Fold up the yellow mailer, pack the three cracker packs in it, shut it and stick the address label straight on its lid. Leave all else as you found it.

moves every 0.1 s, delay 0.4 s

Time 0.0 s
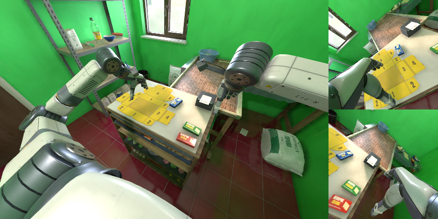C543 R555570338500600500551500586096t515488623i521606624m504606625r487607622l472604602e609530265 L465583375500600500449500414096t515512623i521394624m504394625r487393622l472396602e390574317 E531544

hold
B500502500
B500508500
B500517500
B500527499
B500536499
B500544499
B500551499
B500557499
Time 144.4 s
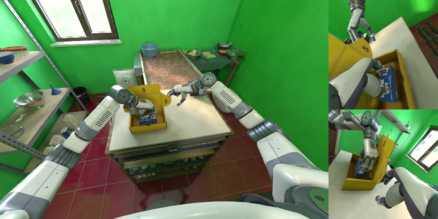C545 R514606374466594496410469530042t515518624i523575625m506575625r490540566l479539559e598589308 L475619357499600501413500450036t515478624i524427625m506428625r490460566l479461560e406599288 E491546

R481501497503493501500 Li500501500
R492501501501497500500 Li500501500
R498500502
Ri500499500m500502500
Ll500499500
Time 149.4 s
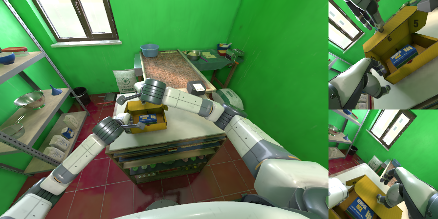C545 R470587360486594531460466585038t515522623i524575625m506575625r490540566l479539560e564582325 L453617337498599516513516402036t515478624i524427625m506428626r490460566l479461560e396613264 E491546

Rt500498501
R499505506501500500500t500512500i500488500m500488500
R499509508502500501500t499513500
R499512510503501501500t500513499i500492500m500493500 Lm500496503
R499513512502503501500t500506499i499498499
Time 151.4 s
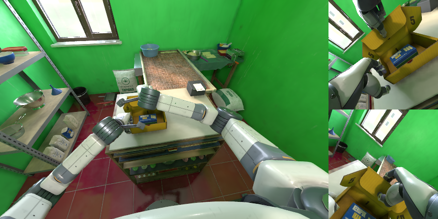C545 R470595369490593536473462588018t515529623i524563625m506562624r490541560l479540555e561585324 L453616337498599516513516402036t515478624i524427625m507427625r490460566l479461560e397613264 E491546

R499495497493493497500t499495500i500505500m500506500 L499512500
R499488495 L495495500496501500500
R500481494498498500500 L488478501496502500500m500496504
R499476496i500499499 L474469505498507500500m499498502e478479505
R502475500500498500500i500498499 L462470507499512500500m500503498
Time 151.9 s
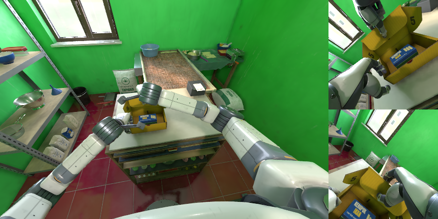C545 R470594367490595529465469589026t516526624i524567626m506565625r490541560l478540555e562584324 L453616337498599516513516402036t515478624i524427625m506428625r490460566l479461560e397613264 E491546

R519478507499493499500t500501499i500498499 L454476510500514500500m500504497
R540483515497488498500e542485498 L455479515500514499500m500503497
R555490520496485497500t500501500i500503500m500502500r500500502l500500502 L466483528500514500500
R559498520496485497500t500499501m500503500r500500503l501499503 L478484540500515500500
R557505519495484497500r500501503 L486486548501515500500
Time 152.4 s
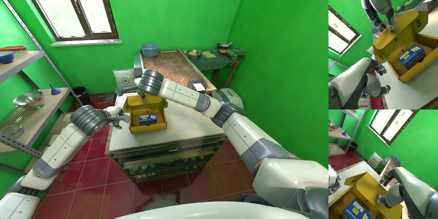C545 R471584364490596525461472588031t515523624i524569625m506569625r490541560l478540555e561579325 L442606337499599513502513401037t515478624i524427625m506426628r490460566l479461560e389606264 E491546

R549513518495483497500r500500502l501499503 L491487549501514500500
R528529515495483498500t500499501r500500502l500500502 L505490543501515500500
R510543512496484498500 L520493534501516500500
R499536507497490498500r500499502 L537496521501515500500
Rm500501501 L543499510501513500500
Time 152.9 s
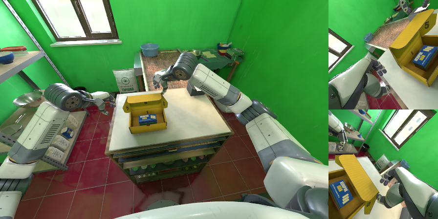C545 R496582373489598516439481577034t515522624i524572625m506572625r490542563l479539558e584574321 L428597354503599513478513403036t515478624i524427625m506428625r490460566l479461560e381596265 E491546

L532500502501509500500
R500499498501500500500 L513500499
hold
hold
L500501500
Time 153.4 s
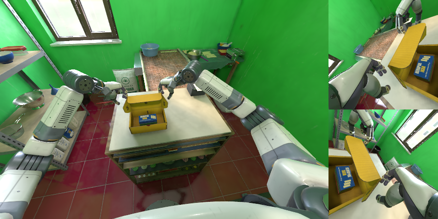C545 R501595377490599509425486565036t515521625i524572625m506572625r490540566l479539559e590578317 L442595367506599512454514412036t515478624i524427625m506427626r490460566l479461560e390593279 E491546

hold
hold
R501500499 L500500499
R500500499 L500500499
L500500499
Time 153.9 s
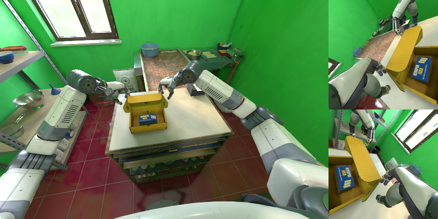C545 R501594377490599510425486565036t515521625i524572625m506573626r490540566l479539559e591579317 L444595367506599513453514413036t515478624i524427625m506427625r490460566l479461560e391593281 E491546

hold
hold
R492500495 L511501499
R483501490 L521501498
R479502488 L525501498
R482503489 L520502496
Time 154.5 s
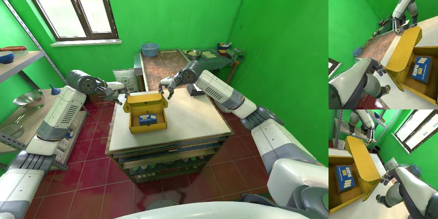C545 R501594376490599510425486565036t515521625i524572625m506573626r490540566l479539559e591579317 L444594366506599513453514413036t515478624i524427625m506427626r490460566l479461560e391593281 E491546

R490507485502500503500 L515507489503501498500t501500500
R499512479504500505500 L508512481505500497500t502499500
R505517477505501506500 L503516476507500496500
R505518478505500506500t502502500i500500501 L503518477507500496500
R504521482505500506500t502502500 L502521482507500496500t503498500
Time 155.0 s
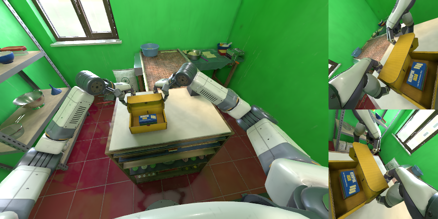C545 R494595372490599510425485565037t514520625i524572625m506573626r490540566l479539559e587580318 L453595365506599513453514413037t513480624i524427625m506427625r490460566l479461560e395594283 E491546

R503523485506500506500t503502499 L502524485507500496500i500501500
R503524489506500506500i500498500 L501524488507500496500i499502500
R502524492505500506500 L500523491507500496500
R502516496503500504500 L499516495t501497500
Rt501503500i500497500 Li500503500
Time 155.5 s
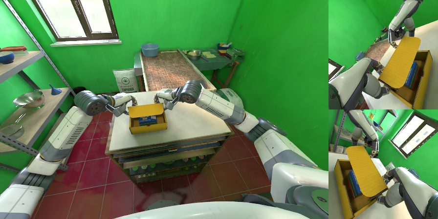C545 R495603362480596519428472563038t514520625i524574626m506573626r490540566l479539559e595588310 L455603355513596525454528415038t515480624i524427625m506427626r490460566l479461560e391603270 E491546

Rt501504500i500497499 L500502501500500500500
L500502502t501497500
Ri499497499 Lt501496500i500503499
R502498501499500499500t501495500i499505500m500508500e501494504 L498499501499500501500t501505500i500494500m500492500
R505493503498500497500t501494500i499507500 L495494501497500502500t501507500i500493500
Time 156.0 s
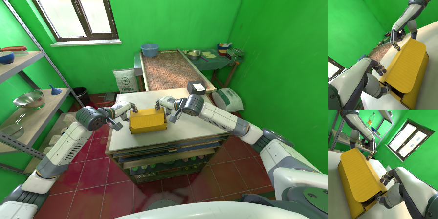C545 R496610359473593525430463561039t515520624i524574626m506573626r490540566l479539559e600594302 L455610352517593532456537418038t515480625i524426626m506427625r490460566l479461560e389609259 E491546

R507484508496500495500t501493499i499507499 L491484505494500503500t501508500i500492500
R507473514494500493500t500495499i500505499 L489473511491500504500t500505499i500495499
R506464512493503493500t499498500i500501500 L488472521491504505500t499502500
R505459503493509495500i501499501 L487481532493511506500t499500500i500501500
R502460494495514496500t499501501 L489493538495517505500t499499500
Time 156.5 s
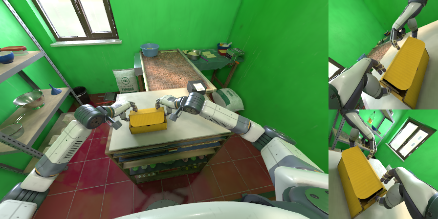C545 R497608360475594523429466562049t516516624i523579625m506580626r490540566l479539559e601592303 L454608352516594530455534417049t516485625i524420626m506421626r490460566l479461560e389608259 E491546

R499462491496516497500 L493500539496519504500i500502501
R489472491496516497500 L503509535496520504500
R477484493495516497500 L514518531496520504500i500501500
R466495493495516497500 L523525527496519504500
R460500494495516497500e448492521 L526528524496519504500
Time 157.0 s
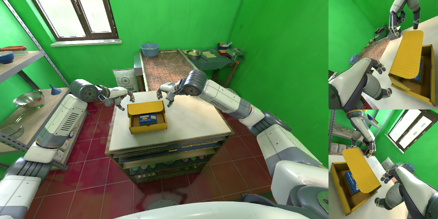C545 R500591361486598516436479574053t515513624i524581626m506581626r490540566l479539559e596582312 L448600365511598516440519422053t515487624i524419625m506420626r490460566l479461560e389596276 E491546

R457503493496516497500e444491518 L528528517496519505500
R457503493496516497500 L530528510496519505500
R466503493497513497500 L533529505496519504500
R482501497 L534529502496520504500
R495501499 L528523500497516504500
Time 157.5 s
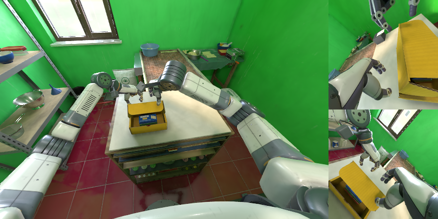C545 R486585358494599510458489590052t515513625i524581626m506581626r490540566l479539559e577577323 L457610379508600505416509446052t515487624i524420625m506420626r490460566l479461560e402590292 E491546

L516511500
hold
hold
R499500500500500500500
hold
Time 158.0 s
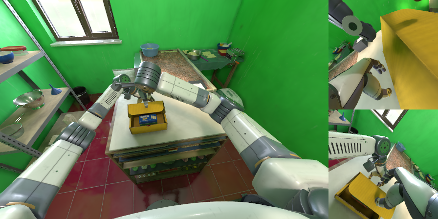C545 R475586356499600507471493596052t515513625i524581626m506581626r490540566l479539559e559574327 L471623380501600497404500473052t515487624i524420625m506420626r490460566l479461560e419586302 E491546

hold
R501500501
L500500501
R500500501
hold
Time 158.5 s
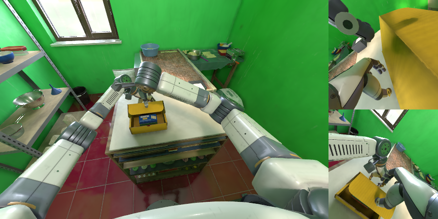C545 R475586356499600507471493595052t515513625i524581626m506581626r490540566l479539559e559575327 L471623380501600497404500473052t515487624i524420625m506420626r490460566l479461560e421586303 E491546

hold
hold
R501505501493500498500 L500502497
R502510502486500496500 L501504494
R502513502482500495500 L501505493
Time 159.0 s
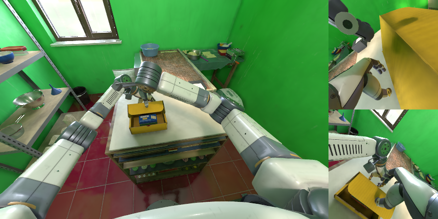C545 R476586356499600507471493595052t515513625i524581626m506581626r490540566l479539559e559575327 L471623381501600497404500473052t515487624i524420625m506420626r490460566l479461560e421586303 E491546

R502513501484500496500e495494502 L501505494
R502516498492500498500e506493502 L501503496
R502518495503500501500e513501499
R502519493511500503500e516510496
R502518494515500504500
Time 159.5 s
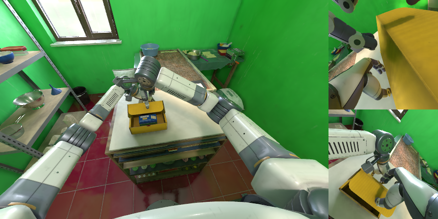C545 R476590356503599489471512595052t515513625i524580626m506581626r490540566l479539559e557575327 L472625379501600497404500473052t515487624i524420625m506420626r490460566l479461560e420587302 E491546

R502518494516500504500
R501517494516500505500
R501521494517500505500t500501499i500499499 L500500500
R502524495517500505500e513527486
R502524495513500504500e511526486
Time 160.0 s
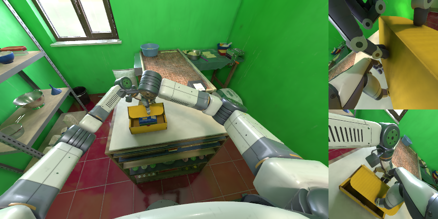C545 R477598354501600499471501596053t515513625i524581626m506581626r490540566l479539559e562576326 L472625378501600497404500473052t515487624i524420625m506420626r490460566l479461560e419588301 E491546

R501520495509500503500i500500501e508518490
R501516496504500501500i500500501
R501514495500500500500
R501510497t500503500
Rt500503501m500498500
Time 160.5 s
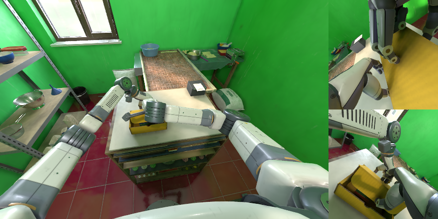C545 R477608352493597524472475593053t515512624i524580625m506581626r490540566l479539559e569587321 L472625378501600497404500473052t515487624i524420625m506420626r490460566l479461560e419588301 E491546

hold
Rt500504501i499498500
Rt500505500
Rt500509499i500496500m500496499r500500498l500500498
Rr500500497
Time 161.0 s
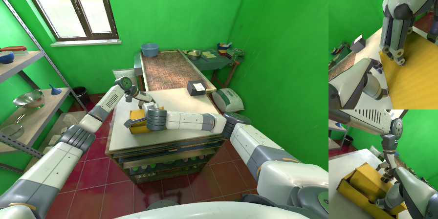C545 R478612350492596527472472592055t515512624i524581626m506582626r490540566l479539559e570589319 L472625378501600497404500473052t515487624i524420625m506420626r490460566l479461560e419588301 E491546

Rt500507499l501500497 L499501501
Rr500500497
Rr500500497l501501498 L499500500
Rt500502500i500498500m500498500l500500498
Rt500501500i500499500r499501498l500501498
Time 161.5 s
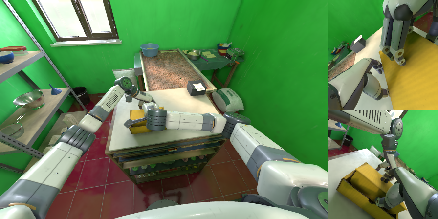C545 R478612350492596527472472592051t515515624i524580626m506582625r490540564l478539558e571589319 L472625378501600497404500473052t515487624i524420625m506420626r490460566l479461560e419588301 E491546

Rm500499500r499501500l500500499
R500504499498500499500t500501500l500500501
R501507495496500498500t500501500i500499500m500499500r501499501
R502511493492500497500t500499500i500502500m500502500
R501512493489500497500t500497500i500504500m500503500
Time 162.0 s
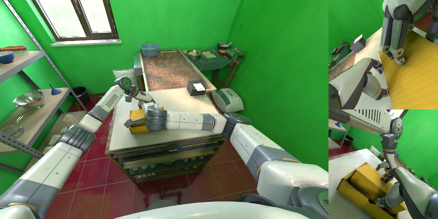C545 R478612350492596527472472592052t515514624i524581626m506582625r490541560l479540554e571589319 L472625378501600497404500473052t515487624i524420625m506420626r490460566l479461560e419588301 E491546

R501512495488500496500t500492500i500506500m500506500r500500501l500500501
R501511496488500496500i500506500m500505500r499500502l500500502
R500509498491500497500m500504500r499501503
R500506499i499501500r499500503l500500502
R500505500497500499500r500500502
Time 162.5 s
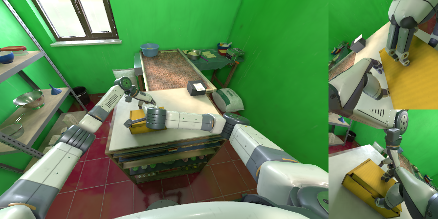C545 R479615348495598517471482594059t515512625i524585626m506587625r491540561l479540555e570590319 L472625378501600497404500473052t515487624i524420625m506420626r490460566l479461560e419588301 E491546

Ri500499500r500500502
Ri500498500m501499501l500499501
R502502501t500505500i500495500m501494501l501499501
R511488504501500500500t500511500i500489500m500488501
R524474508505501501500t500511500i500488500e523485502
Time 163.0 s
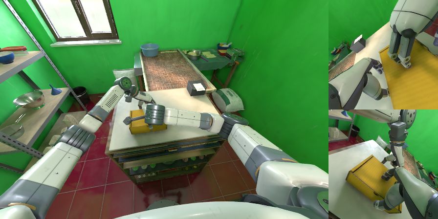C545 R479617347498600509471491595071t515505625i524590626m506593625r490540565l478540558e568590319 L472625378501600497404500473052t515487624i524420625m506420626r490460566l479461560e419588301 E491546

R540472514510501502500t500510500i500489500m500488500
R551482516513502503500t500509500i500488500m500488500
R557492518514502503500t500509500i500488500m500487500
R557495519515502503500t500509500i500494500m500488500e562492471
R557497522516502503500t500503500i500494500m500494500e561489466
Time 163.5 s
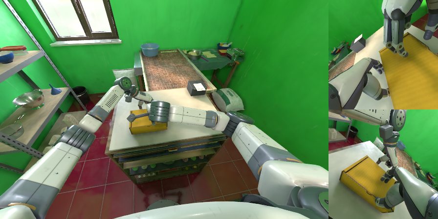C545 R485611348497599513472486595049t515515625i524579626m506581626r490540566l479539559e573588319 L472625378501600497404500473052t515487624i524420625m506420626r490460566l479461560e419588301 E491546

R555499523516502504500t500504500m500496500
R554503526516502504500t500502499i500498499m500498499
R552506529516501503500t500507499i499497499m500496499r500500499l500500499
R551508531515502503500t500502500i500499500m500498500r501500500l500500501
R551508532515502504500t500505499i500497500m500497499r500500499l500500499e528490468
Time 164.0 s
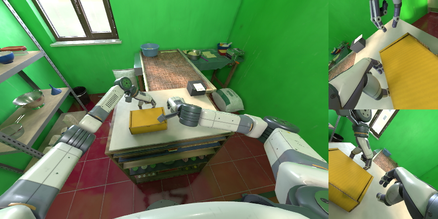C545 R512607359493592538476461589024t515526625i524565626m506565626r490540566l479539559e601583308 L472625378501600497404500473052t515487624i524420625m506420626r490460566l479461560e419588301 E491546

R551508531516502504500t500499500i500501500m500501500r500500501l500500501e522492472
R551508530516502503500i500501500m500502500e516496476
R551509531516502503500e511502479
R550508531516502504500e506506483
R550508531516502504500e502510488
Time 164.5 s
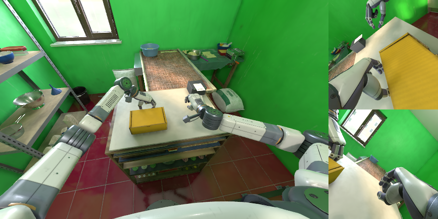C545 R538609375489578561482438576014t515532624i524562625m506561625r490540565l479539559e621579290 L472625378501600497404500473052t515487624i524420625m506420626r490460566l479461560e419589301 E491546

R547509533515502503500e496515494
R535511540512501502500e487521507
R521513544508501502500e478524519
R508509533
hold
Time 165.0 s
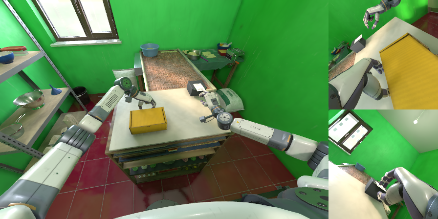C545 R563612391487559580488419557018t515530624i524563625m506563625r490540566l479539560e626580280 L472625378501600497404500473052t515487624i524420625m506420626r490460566l479461560e419588301 E491546

R499499501501500500500
hold
hold
R500500501
hold
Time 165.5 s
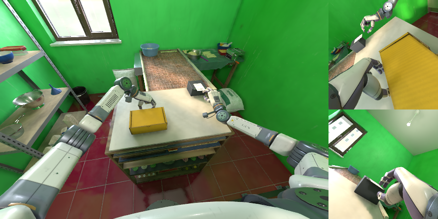C545 R571616405487551585490414550018t515530624i524563625m506563625r490540566l479539560e620588284 L472625377501600497404500473052t515487624i524420625m506420626r490460566l479461560e419588300 E491546

hold
R499498499
hold
hold
hold
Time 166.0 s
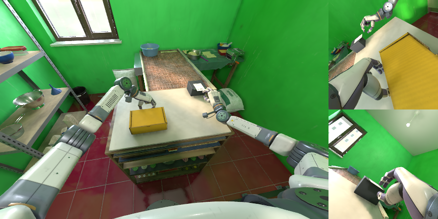C545 R571616405486550585490413549018t515530624i524563625m506563625r490540566l479539560e619588284 L472625378501600497404500473052t515487624i524420625m506420626r490460566l479461560e419588301 E491546

R498502512
R496504523
R495504529
R495503528
R496502526
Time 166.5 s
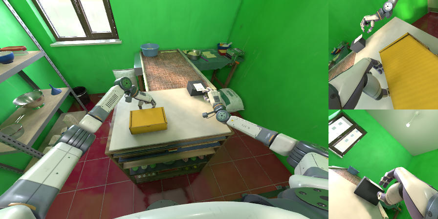C545 R571616405487550586490413549018t515530624i524563625m506563625r490540566l479539560e619588285 L472625378501600497404500473052t515487624i524420625m506420626r490460566l479461560e419588301 E491546

R496501522
R498500514
hold
hold
hold
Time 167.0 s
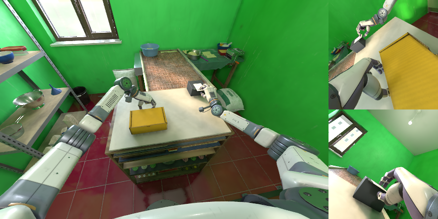C545 R568617418486550586490413549018t515530624i524563625m506563625r490540566l479539560e611592293 L472625378501600497404500473052t515487624i524420625m506420626r490460566l479461560e419588301 E491546

hold
hold
R500501500
hold
R500501499
hold
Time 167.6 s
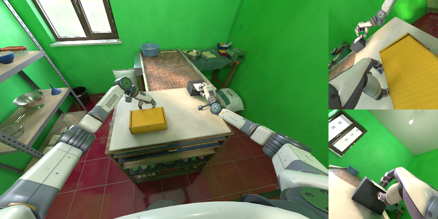C545 R568617421486550586490413549018t515530624i524563625m506563625r490540566l479539560e608592296 L472625378501600497404500473052t515487624i524420625m506420626r490460566l479461560e419588301 E491546

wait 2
Rt500504500i500496500m500495500
hold
Ri500495500m500495500
Rt500503500i500495500m500495500
Rt500503500i500495500m500495500
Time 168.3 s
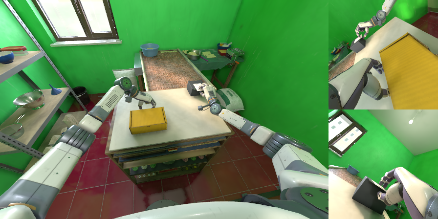C545 R568617421487550586490413549018t515530624i524563625m506563625r490540566l479539560e608592295 L472625378501600497404500473052t515487624i524420625m506420626r490460566l479461560e419588301 E491546

Rt500503500i500500499m500500499
Rt500503501i500501500m500501500
Rt499503501m500501500
Rt499504500
Rt500502499i500499499m500499499
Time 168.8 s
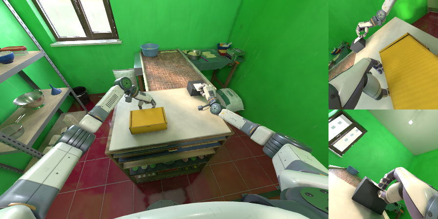C545 R568617421487550586490413549006t516536624i524557626m506557626r490540566l479539560e608592296 L472625378501600497404500473052t515487624i524420625m506420626r490460566l479461560e419588301 E491546

Rt501505498i499497499m500497499r500500499l500500499
Rt501507497i499496498m500496498r500500497l501500497
Rt501507497i499495498m500495498
Rt500507498m499495498r500500497l501500497
Rt500506498i499495499m499494498r500500497l500500497
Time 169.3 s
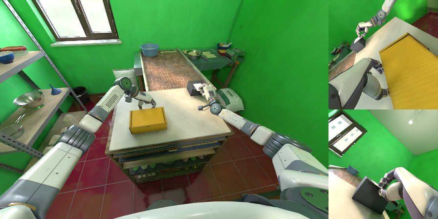C545 R568617421487550586490413549003t515540624i524558625m506558625r490540566l479539560e608592295 L472625378501600497404500473052t515487624i524420625m506420626r490460566l479461560e419588301 E491546

Rr500500497
Ri499494499r500500497l500501498
Rm500494497r500500497l501501498
Ri499495498l501501498
Rr500501498l500501498
